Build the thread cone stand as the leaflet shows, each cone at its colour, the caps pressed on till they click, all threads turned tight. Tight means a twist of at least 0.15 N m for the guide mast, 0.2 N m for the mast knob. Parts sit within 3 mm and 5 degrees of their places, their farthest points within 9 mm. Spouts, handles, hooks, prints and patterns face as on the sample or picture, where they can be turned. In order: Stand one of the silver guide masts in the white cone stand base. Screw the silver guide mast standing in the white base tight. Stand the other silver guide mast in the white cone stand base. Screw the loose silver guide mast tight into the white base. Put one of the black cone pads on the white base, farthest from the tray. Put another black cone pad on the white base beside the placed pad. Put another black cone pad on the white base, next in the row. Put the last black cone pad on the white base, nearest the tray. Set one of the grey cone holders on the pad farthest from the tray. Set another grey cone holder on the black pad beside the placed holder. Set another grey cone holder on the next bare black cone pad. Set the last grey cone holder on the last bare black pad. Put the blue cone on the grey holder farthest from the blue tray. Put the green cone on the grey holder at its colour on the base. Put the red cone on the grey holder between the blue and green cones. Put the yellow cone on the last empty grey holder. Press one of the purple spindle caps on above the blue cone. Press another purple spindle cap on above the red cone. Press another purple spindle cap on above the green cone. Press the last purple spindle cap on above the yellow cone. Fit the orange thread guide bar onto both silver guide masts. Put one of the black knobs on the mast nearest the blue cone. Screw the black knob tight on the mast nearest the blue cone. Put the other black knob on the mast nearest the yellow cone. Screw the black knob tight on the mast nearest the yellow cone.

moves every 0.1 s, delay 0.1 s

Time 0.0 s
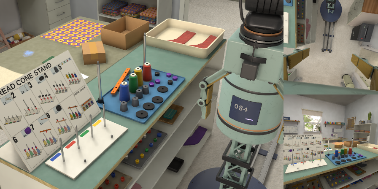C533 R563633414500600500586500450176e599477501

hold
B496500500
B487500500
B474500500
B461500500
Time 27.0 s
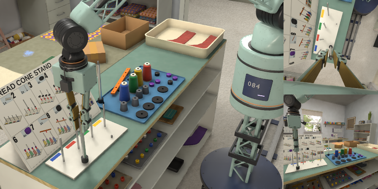C533 R447688486500600500593500463022e533542539

R500500500500457500500
R500500500500458500500
R500500500500458500500
R500500500500458500500
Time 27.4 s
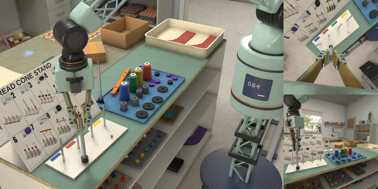C533 R447688486500600500599500517022e533542539

R500500500500458500500
R500500500500457500500
R500500500500457500500
R500500500500458500500
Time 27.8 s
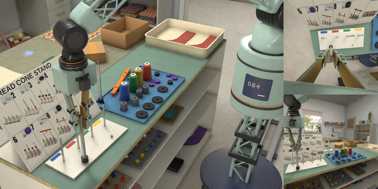C533 R447688486500600500565500576022e533542539

R500500500500458500500
R500500500500458500500
R500500500500459500500
R500500500500464500500
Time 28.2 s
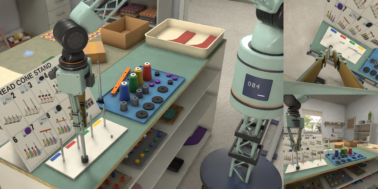C533 R447688486500600500516500599022e533542539

R500500500500470500500
R500500500500479500500
R500500500500487500500
hold
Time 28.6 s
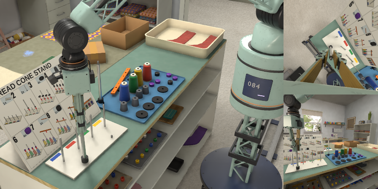C533 R447688486500600500470500595022e533542539

hold
R500500500500500500500
hold
hold
R500500500500500500478
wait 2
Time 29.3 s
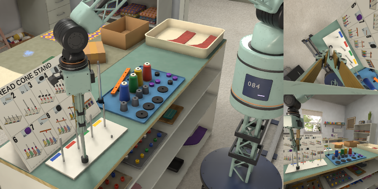C533 R447688486500600500467500594022e533542539

hold
hold
hold
hold
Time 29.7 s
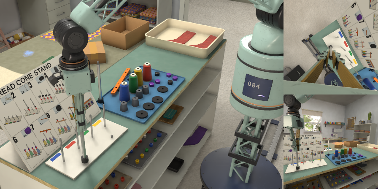C533 R447688486500600500467500594012e533542539

hold
R500499500500503500500
R500499500500518500500
R500500500500533500500
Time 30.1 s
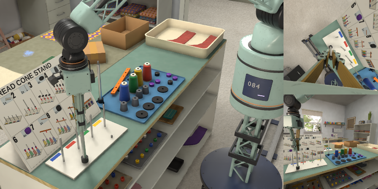C533 R447688486500600500467500595012e533542539

R500500500500541500500
R500499500500542500500
R500500500500542500500
R500500500500542500500
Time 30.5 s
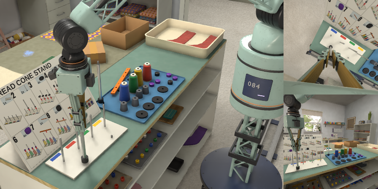C533 R447688487500600500522500598012e533542539

R500499500500543500500
R500499500500543500500
R500499500500543500500
R500500500500542500500
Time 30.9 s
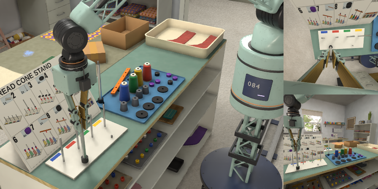C533 R447688487500600500574500567012e533542539

R500500500500542500500
R500500500500542500500
R500500500500542500500
R500499500500543500500
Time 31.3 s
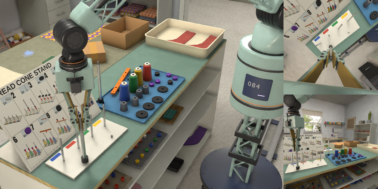C533 R447688487500600500598500519012e533542539

R500499500500543500500
R500500500500542500500
R500500500500542500500
R500500499500542500500
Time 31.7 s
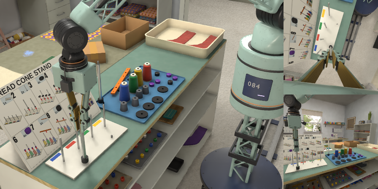C533 R447688487500600500591500458012e533542539

R500500500500543500500
R500500500500543500500
R500500500500542500500
R500500499500542500500
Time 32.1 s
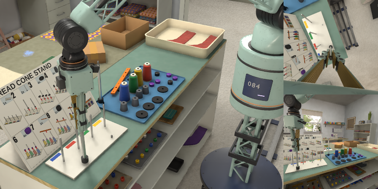C533 R447688487500600500549500413012e533542539

R500500500500542500500
R500499500500543500500
R500499500500543500500
R500500500500542500500
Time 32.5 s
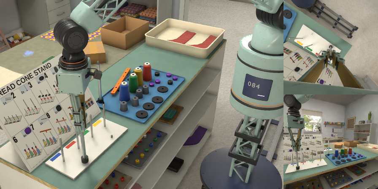C533 R447688487500600500482500402012e533541539

R500500500500542500500
R500500500500542500500
R500500500500542500500
R500499500500543500500
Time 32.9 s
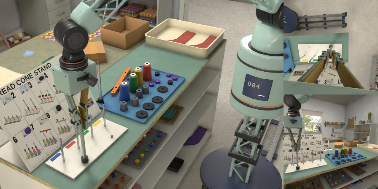C533 R447688487500600500434500425012e533541539

R500500500500543500500
R500500500500542500500
R500499500500542500500
R500499500500542500500
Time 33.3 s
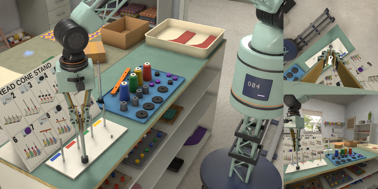C533 R447688487500600500401500485012e533542539

R500499500500543500500
R500499500500541500500
R500499500500536500500
R500499500500530500500
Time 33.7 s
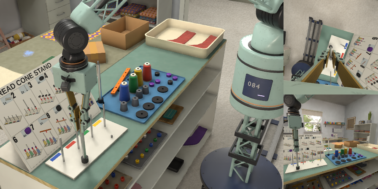C533 R447688486500600500411500545012e533542539

R500499500500521500500
R500499500500513500500
hold
hold
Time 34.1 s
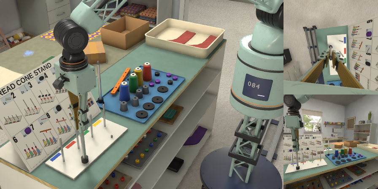C533 R447688487500600500430500571012e533542539

R500499500500500500500
hold
R500499500500500500510
hold
hold
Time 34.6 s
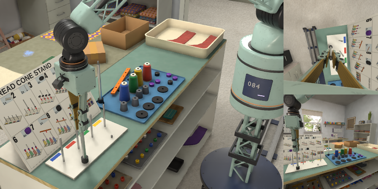C533 R447688487500600500431500572013e533542539

hold
R500501500500497500500
R500501500500483500500
R500500500500467500500
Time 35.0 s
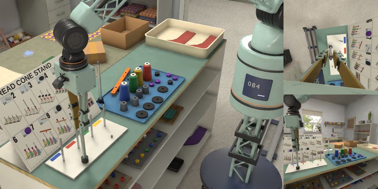C533 R447688486500600500430500571022e533542539

R500500500500459500500
R500500500500457500500
R500500500500457500500
R500500500500458500500
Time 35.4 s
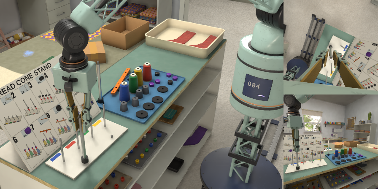C533 R447688486500600500402500517022e533542539

R500500500500458500500
R500500500500458500500
R500500500500458500500
R500500500500458500500
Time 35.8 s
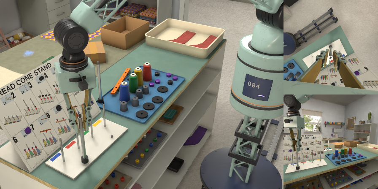C533 R447688486500600500409500457022e533541539

R500500500500457500500
R500500500500457500500
R500500500500458500500
R500500500500458500500
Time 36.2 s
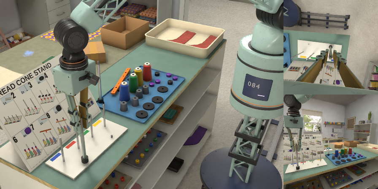C533 R447688486500600500452500412022e533541539

R500500500501458500500
R500500500501457500500
R500500500500457500500
R500500500500458500500
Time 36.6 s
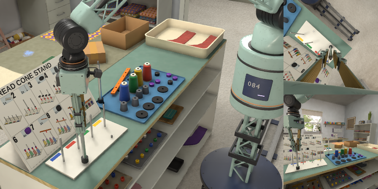C533 R447688486500600500512500401022e533542539

R500500500500458500500
R500500500500458500500
R500500500500458500500
R500500500500458500500
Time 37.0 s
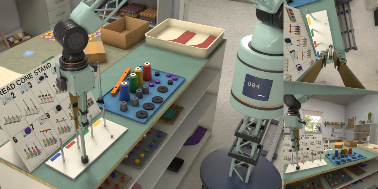C533 R447688487500600500567500426022e533542539

R500500500500457500500
R500500500500457500500
R500500500500458500500
R500500500500458500500
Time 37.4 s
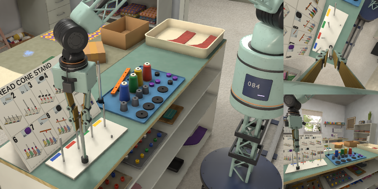C533 R447688486500600500598500479022e533542539

R500501500500458500500
R500500500500458500500
R500499500500458500500
R500500500500458500500
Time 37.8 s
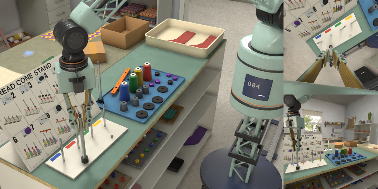C533 R447688486500600500592500539022e533542539

R500500500500457500500
R500500500500457500500
R500500500500458500500
R500500500500458500500
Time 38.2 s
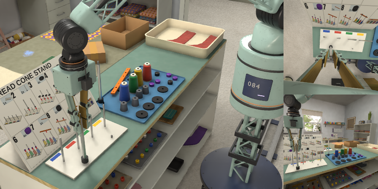C533 R447688486500600500551500586022e533542539

R500500500500458500500
R500500500500459500500
R500500500500464500500
R500500500500470500500
